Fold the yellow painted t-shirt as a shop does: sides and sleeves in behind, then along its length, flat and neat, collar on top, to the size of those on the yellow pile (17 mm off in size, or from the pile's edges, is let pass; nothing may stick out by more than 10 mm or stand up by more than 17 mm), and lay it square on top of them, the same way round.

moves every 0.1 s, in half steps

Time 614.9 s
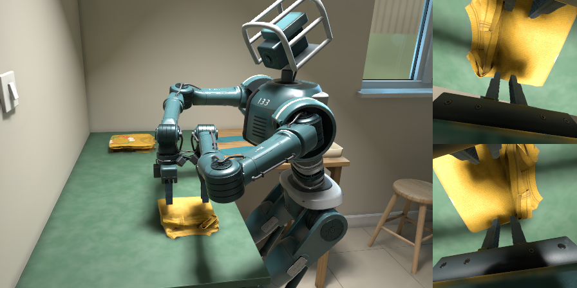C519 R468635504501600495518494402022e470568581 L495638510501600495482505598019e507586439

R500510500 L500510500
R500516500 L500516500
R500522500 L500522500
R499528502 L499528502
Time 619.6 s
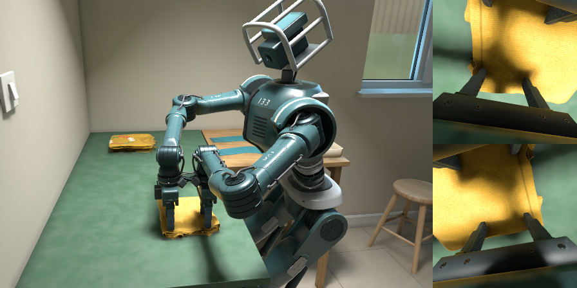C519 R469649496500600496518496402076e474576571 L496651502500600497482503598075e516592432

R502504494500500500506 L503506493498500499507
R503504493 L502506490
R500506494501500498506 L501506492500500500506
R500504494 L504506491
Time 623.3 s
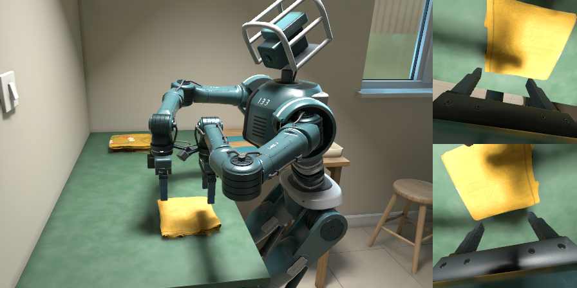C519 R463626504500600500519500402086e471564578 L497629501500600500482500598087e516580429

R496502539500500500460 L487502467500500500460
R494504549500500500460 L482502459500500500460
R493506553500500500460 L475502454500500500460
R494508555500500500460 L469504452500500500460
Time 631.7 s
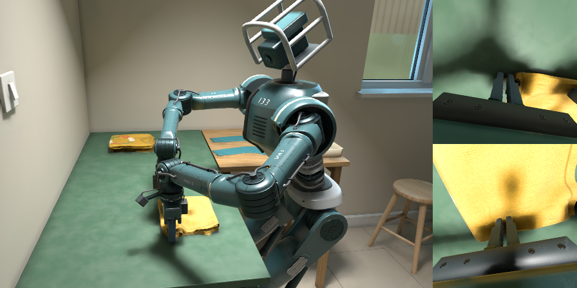C519 R465649514500600500519500402008e469575587 L472653478500600500482500598009e525587425

R498502506
R499500504
R499500504
hold
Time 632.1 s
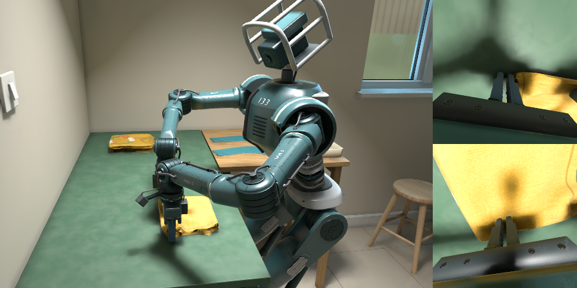C519 R465649515500600500519500402008e468574588 L472653478500600500482500598009e525587425

R500502500
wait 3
R500500500 L501506498
R499498502
R499496502 L501504496
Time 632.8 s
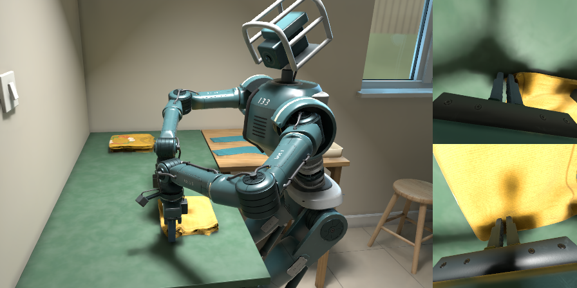C519 R465648516500600500519500402008e468574588 L472653478500600501482499598009e525587425

R500492500 L500500494
R500488500 L500494494
R499482502 L500488494
R499476502 L501482496
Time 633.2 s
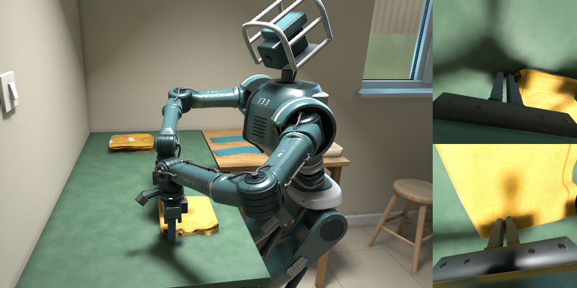C519 R465645516500600500519500402008e468573589 L472651476500600500482500598009e525587424

R497470503500500500506 L501476498500500500504
R494462510500498500500 L500470500500498500500
R490454520500494500514 L497466501500494500510
R483450532500488500500 L497460501500490500500
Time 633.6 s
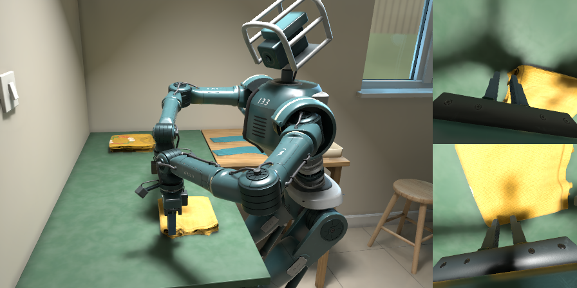C519 R463636519500600500522500402025e468568592 L472645476500600500479500598023e526585423

R481452540500486500512 L495456502500488500511
R478458547500486500500 L492460503500486500500
R478466552500486500513 L489466506500484500513
R473470560500484500500 L482468513500480500500e479484511
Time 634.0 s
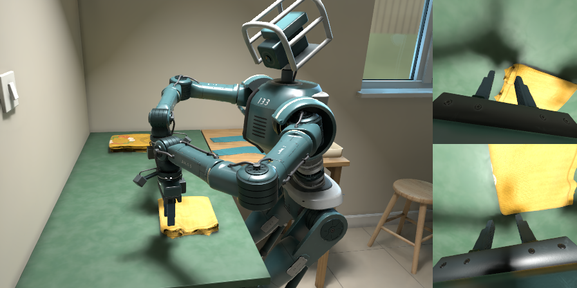C519 R458628529500600499532499405046e467563602 L470636477500600500468499595044e524582424

R471472566500482500514 L478470519500478500515
R468476571500482500500 L474474522500476500500
R470480574500484500511 L473478526500476500512
R472486568503484499500 L473482526500476500500
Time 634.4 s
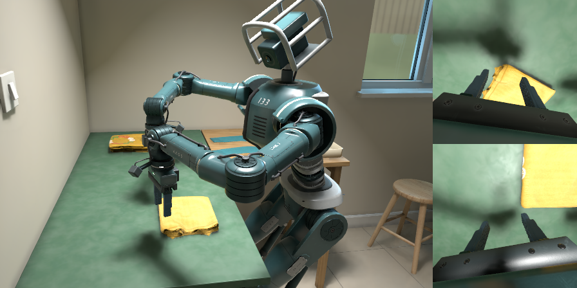C519 R451623545500600499544499410066e469561617 L465631483500600500452500588065e518580428

R475490559503486499504 L476486523500480500505
R480494546500490500500 L481490516500484500500
R487496534500492500500 L487494512500488500500
R493498519 L493498508
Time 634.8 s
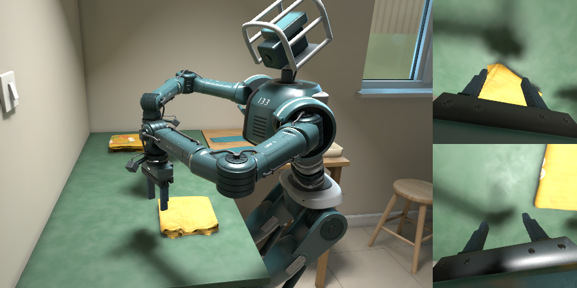C519 R448621554500600500551500414070e471561625 L461629486500600500442500582070e513579432

hold
L500500500500500500500
hold
hold
B495503494
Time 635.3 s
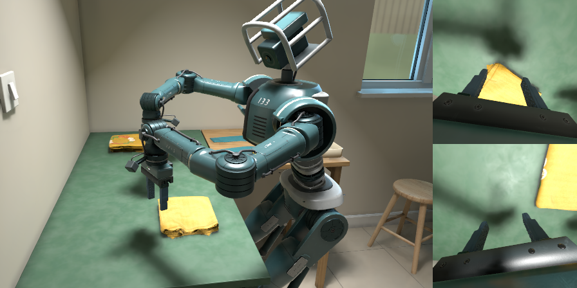C519 R448621554500600500551500414070e471561626 L461629486500600500442500582070e513579432

B487508484
B478515472
B470521461
R501500498 B463526451
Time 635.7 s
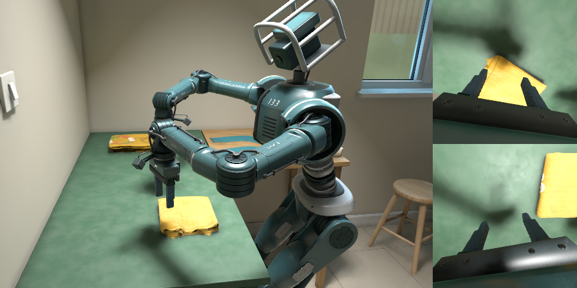C519 R460621560500600500543500410070e487561628 L467629491500600500450500587070e513579432

B457530443
B452534436
B449537432
B446540429
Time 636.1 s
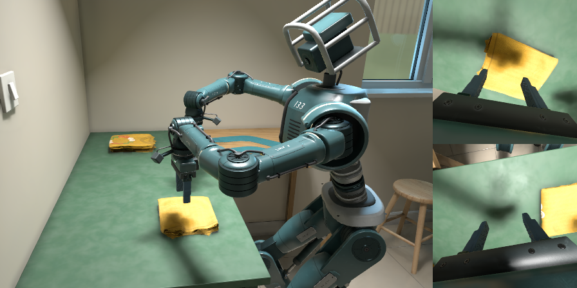C519 R487621568500600500524500403070e525561630 L481629499500600500468500595070e514579433

B446540428
B447539428
B449537432
B453534437
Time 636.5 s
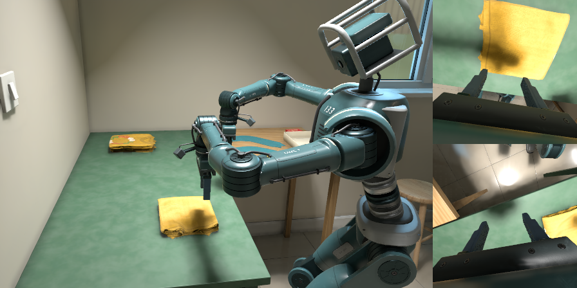C519 R518621571500600500503500400070e568561623 L497629505500600500489500599070e516579433

B457531443
B463526451
B470520461
B479514472
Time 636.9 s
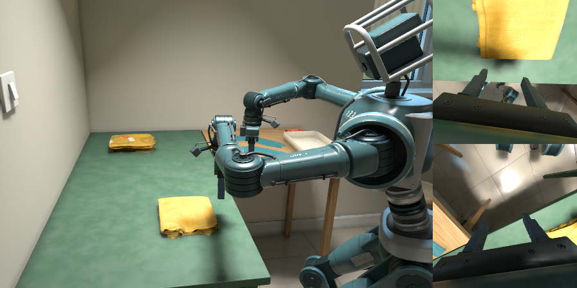C519 R538621569500600500489500401070e598561613 L508629507500600500502500600070e517579432

B488508483
hold
hold
hold
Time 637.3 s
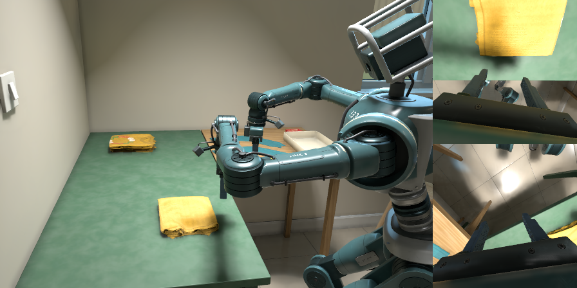C519 R540621569500600500487500401070e603561611 L509629507500600500504500600070e517579432

hold
hold
L491500501501498498500
L482500502500496496500
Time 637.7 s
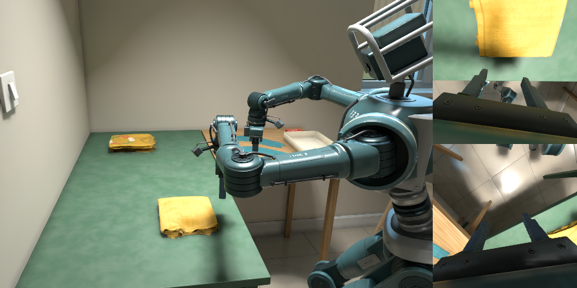C519 R541621569500600500488500401070e603561611 L508629507501600500503500600070e517579433

L475502503500492494500
L469502503500490494500
L460506504501488492500
L454508504502488490500
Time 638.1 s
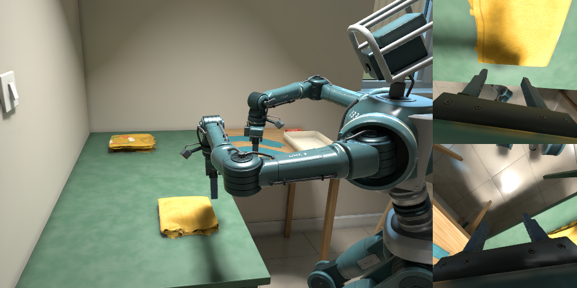C519 R541621569500600500488500401070e603561611 L501630508507600501495499600070e517580435

L453512506502486490500
L453514506501486492500
L455516504501488492500
L460518504501490492500
